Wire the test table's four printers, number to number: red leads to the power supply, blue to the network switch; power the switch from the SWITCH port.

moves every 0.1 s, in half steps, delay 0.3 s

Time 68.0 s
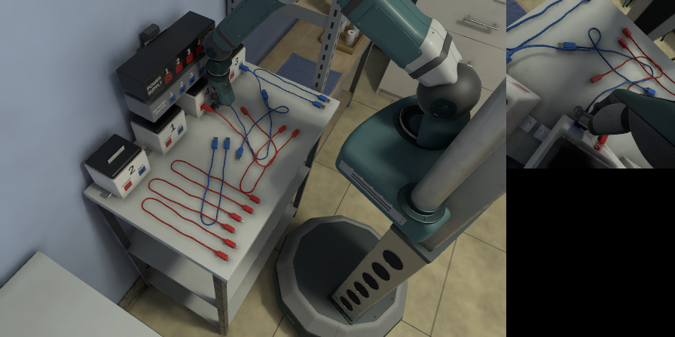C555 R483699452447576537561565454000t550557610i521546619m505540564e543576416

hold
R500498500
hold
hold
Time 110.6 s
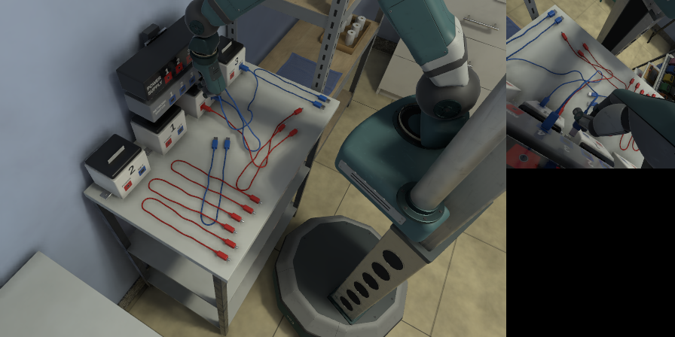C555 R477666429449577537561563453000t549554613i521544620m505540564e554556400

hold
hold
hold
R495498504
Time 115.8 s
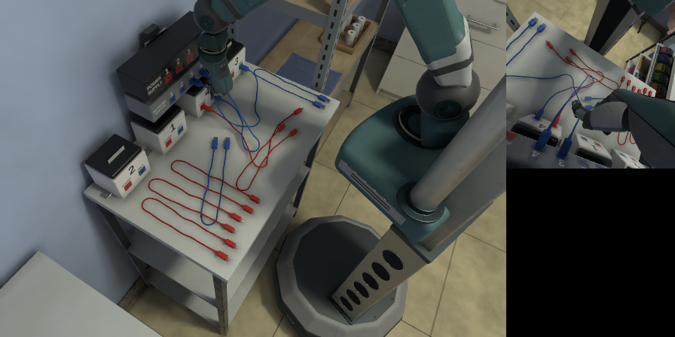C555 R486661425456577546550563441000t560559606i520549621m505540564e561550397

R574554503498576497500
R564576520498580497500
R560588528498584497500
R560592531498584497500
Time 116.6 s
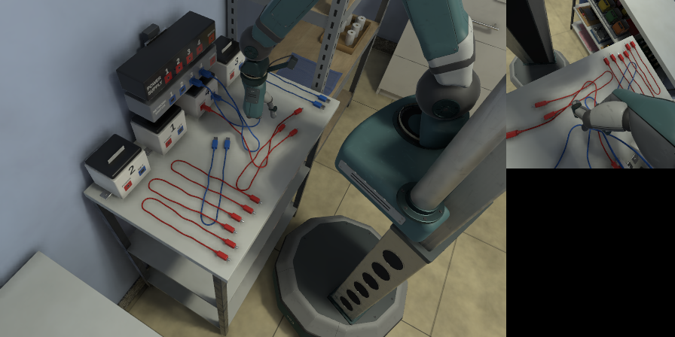C555 R518679424515580558478560423000t560559606i520545620m505540564e562550401

R507536502500508500500
R500520500
R500508500
R500502500
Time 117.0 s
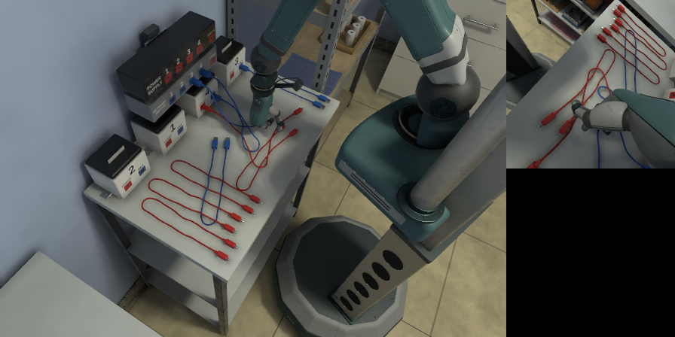C555 R528696429538580547450560438000t560559606i520545620m505540564e555558408

hold
hold
Rt499496504
Rt499495505
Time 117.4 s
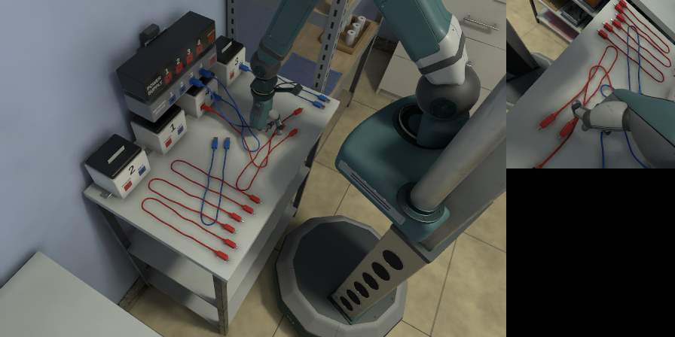C555 R528698429538580546449560438000t560559606i520545620m505540564e554559409

hold
hold
Rt500499500
hold
hold
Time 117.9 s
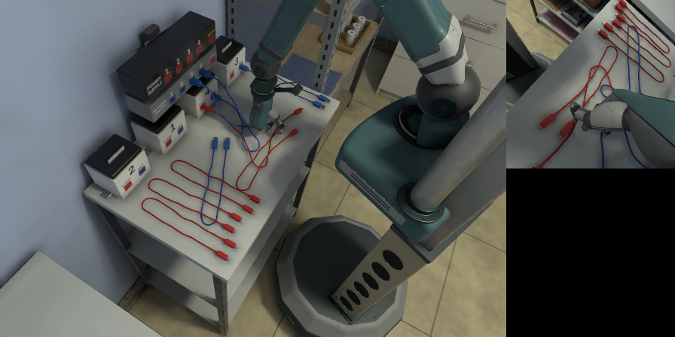C555 R528698429538580547450560438000t559555610i520545620m505540564e554559409

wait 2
R509504506
R517510513
R526518518
R531524522
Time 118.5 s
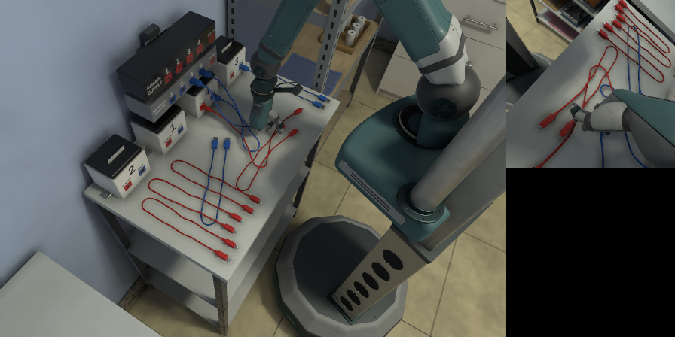C555 R528698429538580547450560438000t559554610i520545620m505540564e554559409

R525528517
R511526509
R502518503
Ri501500500
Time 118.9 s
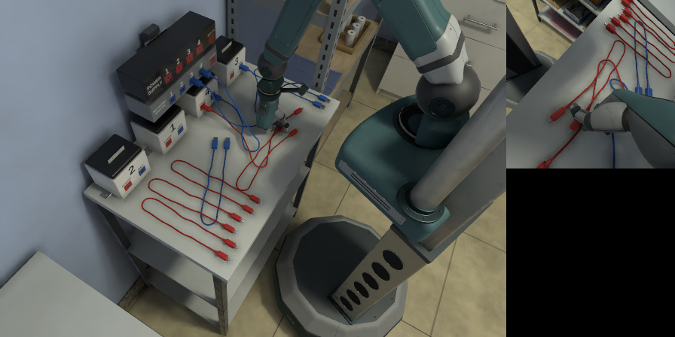C555 R533703433538580546449560438000t559554610i520545620m505540564e554561413

R502504499t499500500
Rt500498500
Rt501495501
Rt501493501
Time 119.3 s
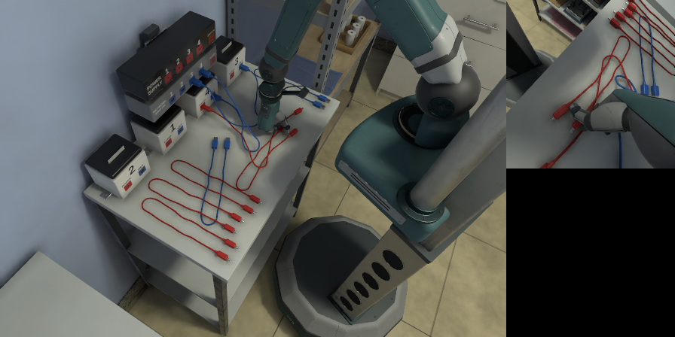C555 R534705434538580546450560438000t560554610i521545620m505540564e552564415

Rt501493501
Rt486506502
Rt475516500
Rt477516498i500501500
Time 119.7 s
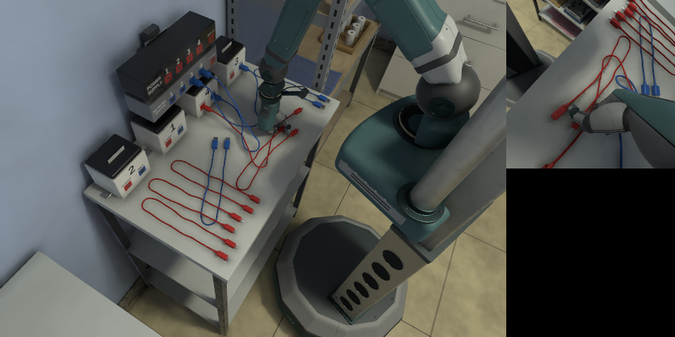C555 R534706434538580546450560438000t560549610i521544619m505540564e552564415

Rt478516494
Rt478519492i499501500
Rt477519492
Rt477518492i500499500
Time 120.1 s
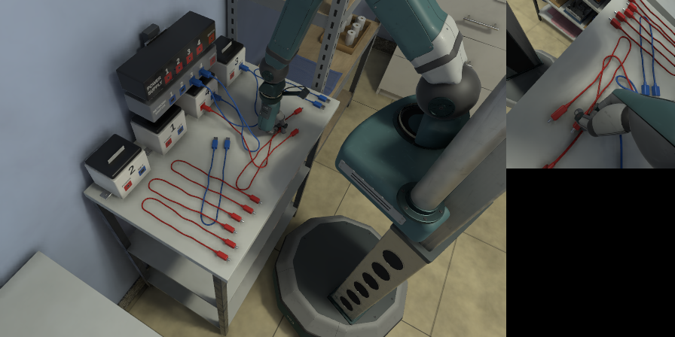C555 R534706434538580546450560438000t545555613i521545620m505540564e552564415

Rt480515493i501497499
Rt482513495
hold
hold
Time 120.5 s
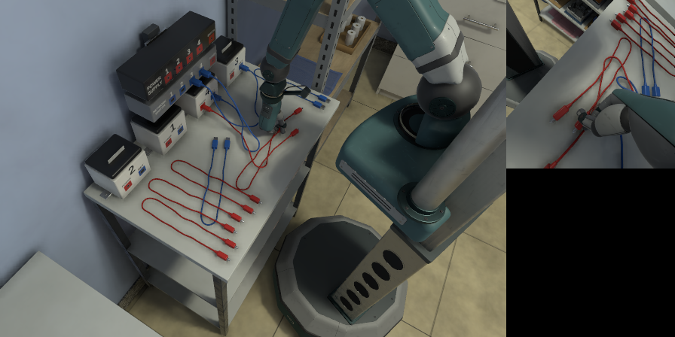C555 R535705433538580546450560438000t542558613i519548621m505540564e553563415

R497498502
R498490504
R503478510
R512466516
R519456526501496502500
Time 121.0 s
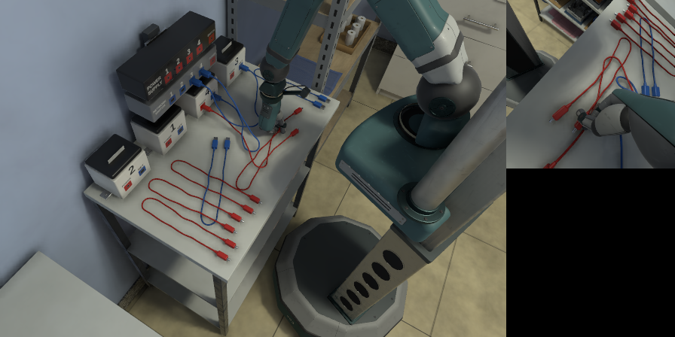C555 R534705433538580546450560438000t542558613i519549621m505540564e553563415

R521454529500492500500
R515466521500492500500
R508480511
R502492506500498500500
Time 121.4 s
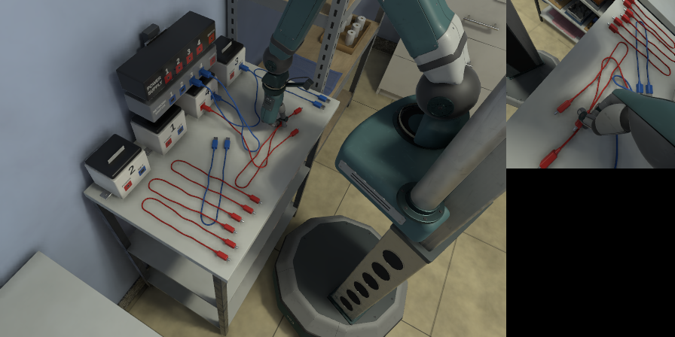C555 R536700436538580547450560438000t542560612i519551622m505540564e558558415

hold
hold
hold
R498490501500488500500
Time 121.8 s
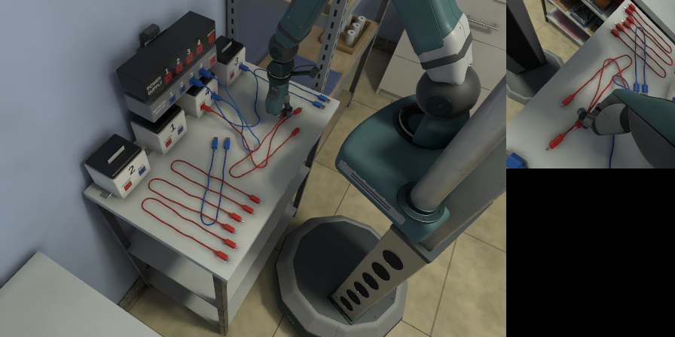C555 R538694440535580549452560436000t542560612i519551622m505540564e562555414

R498476504500472500500
R499456508501450502500
R497440512502430503500
R489430513504418502500
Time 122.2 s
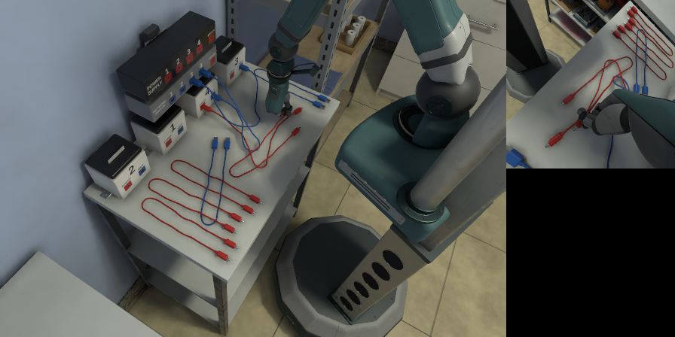C555 R538692440533580551456560433000t542560612i519551622m505540564e563554414

R478430511503414500500
R465432506503414500500
R454434504503416500500
R448440503504420502500
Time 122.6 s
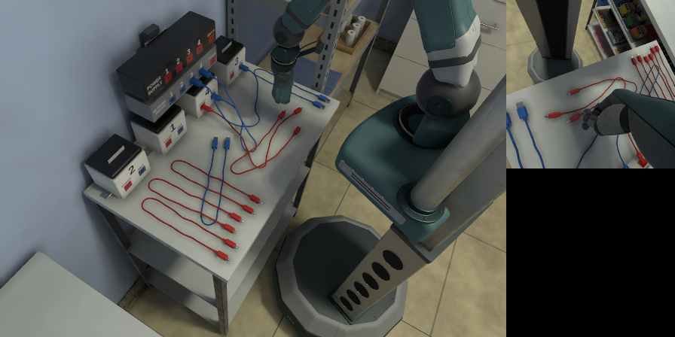C555 R535680443503579561493561421000t532566611i520548621m505540564e571547409

R444446504504424502500
R435460503503434500500
R425472503503444500500
R423488507503458500500
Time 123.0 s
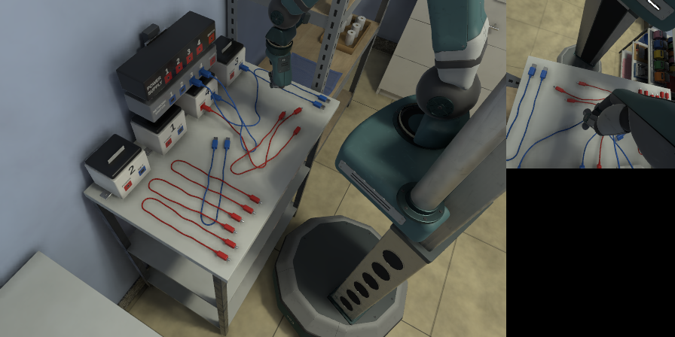C555 R524667443467577554537564432000t532566611i520548621m505540564e578542403

R428500513503472500500
R431508521500484500500
R433514524
R437516526501498502500
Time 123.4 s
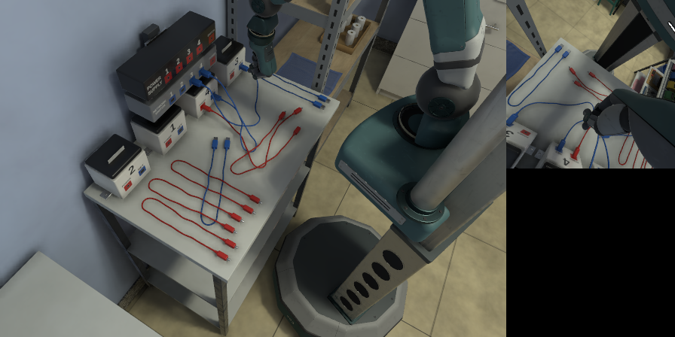C555 R510661443451576541557564450000t532566611i520548621m505540564e575543402

R443514524
R457508522
R469506518
R483502510
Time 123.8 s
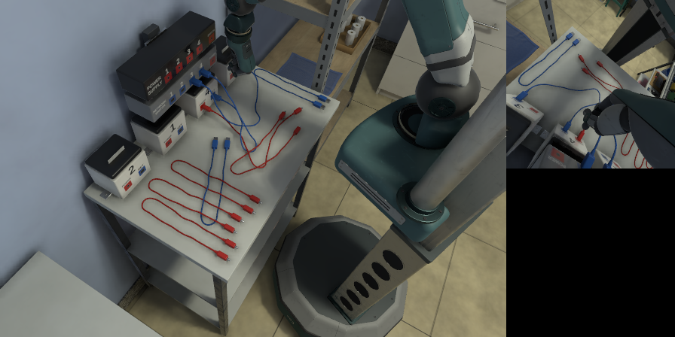C555 R495664448448576538561564454000t532566611i520548621m505540564e565550406

R491502504
hold
hold
hold
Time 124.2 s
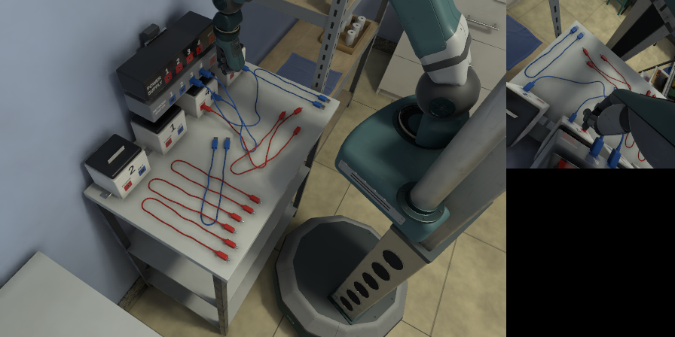C555 R489665451448576538561565454000t532566611i520548621m505540564e560554409

R511498495
R523498488
R544498475500506500500
R560500464499518498500
R576500455496540498500
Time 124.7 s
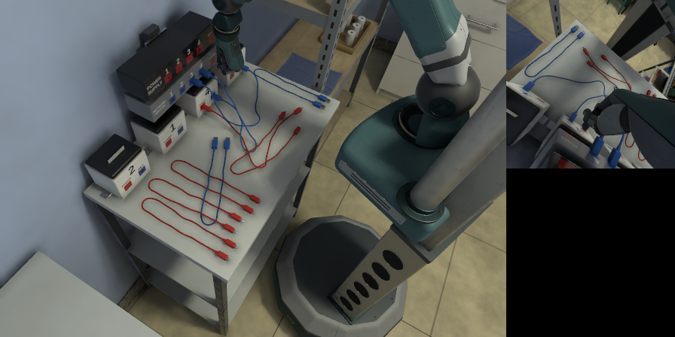C555 R489665451447576538561565454000t532566611i520548621m505540564e560554409

R582502453496560498500
R582508460494578499500
R574522469494588499500
R561548482495594496500
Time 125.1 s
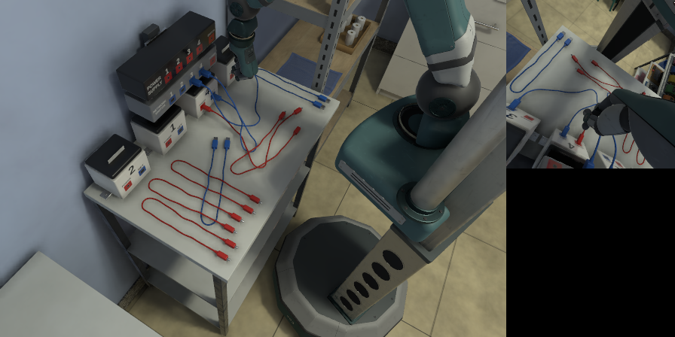C555 R501665444453577544554564446000t532566610i520548621m505540564e567548405

R549572496495596496500
R543588508495598496500
R538594512496594498500
R531588512499576498500
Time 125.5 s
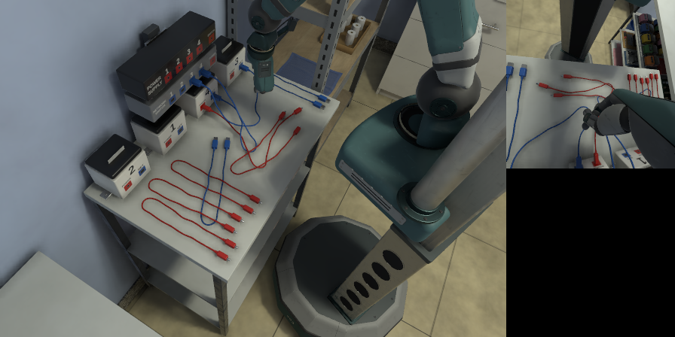C555 R518670439486579560514562423000t532566610i520548621m505540564e570546403

R523576508499554498500
R512558503500530500500
R506540501500512500500
R500522500
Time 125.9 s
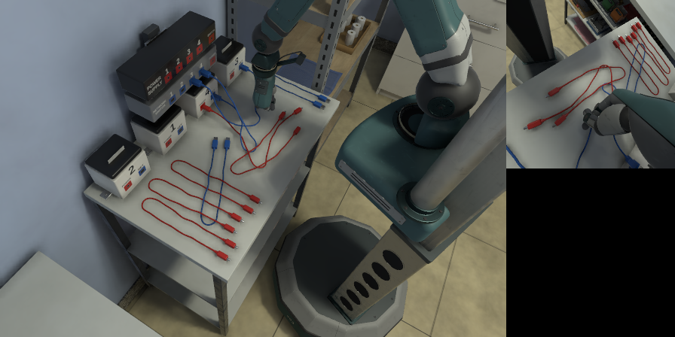C555 R527689441526580555466560428000t532566610i520548621m505540564e561555411

R500510500500500500500
hold
hold
hold
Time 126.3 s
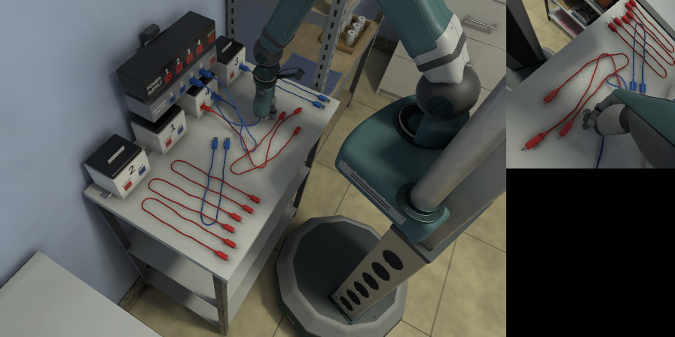C555 R529698441534580550456560433000t532566610i520548621m505540564e556561415

Rt499492505i501497499
Rt501487508
Rt502488507
Rt502491504
Rt503495502
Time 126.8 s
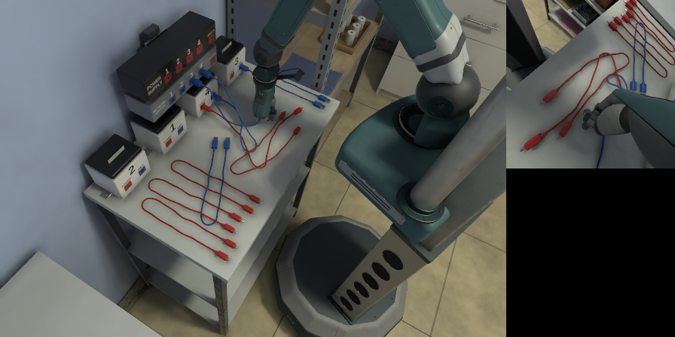C555 R529698441533580550456560433000t532566611i520548621m505540564e556561415

Rt503498501
Rt504499500
Rt506500499
Rt507500498
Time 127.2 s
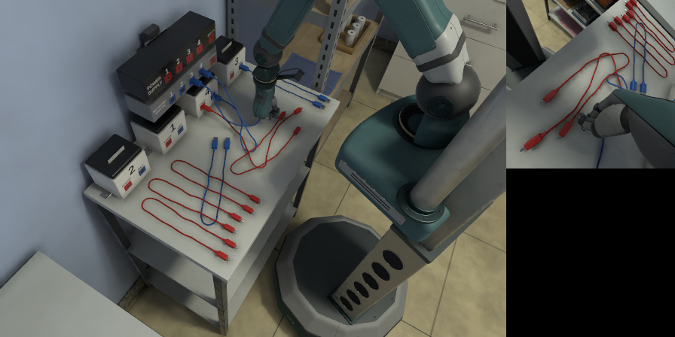C555 R529698441533580550456560433000t537554617i521545620m505540564e556561415

Rt507500498
Rt507500498
Rt507500498
Rt507500497
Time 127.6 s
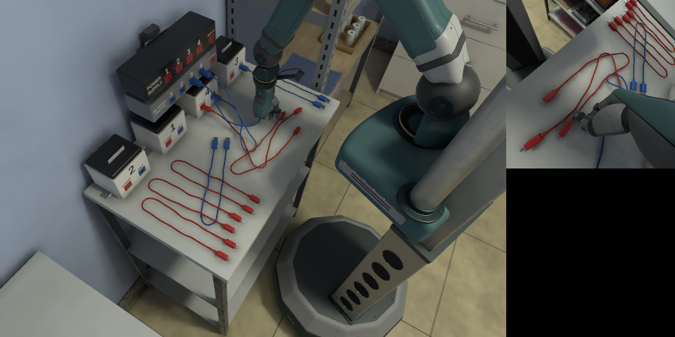C555 R529698441533580550456560433000t544553616i521545620m505540564e556561415

Rt506501497
Rt505501498
Rt504500498
hold
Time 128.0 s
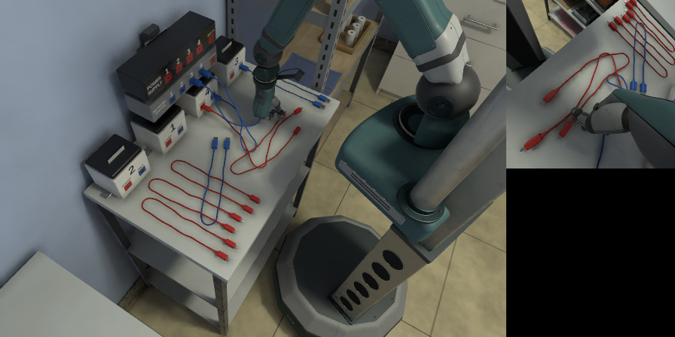C555 R529698441533580550456560433000t552553614i521545620m505540564e556561415

hold
Rt501500500
Rt494500503
Rt500501500
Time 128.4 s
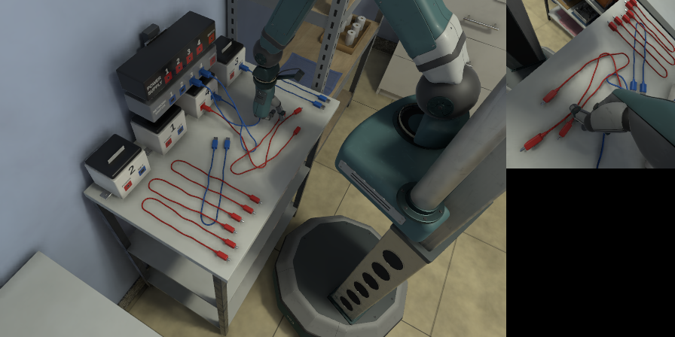C555 R529698441533580550456560433000t559554610i521545620m505540564e556561415

hold
Rt503500498
hold
hold
hold
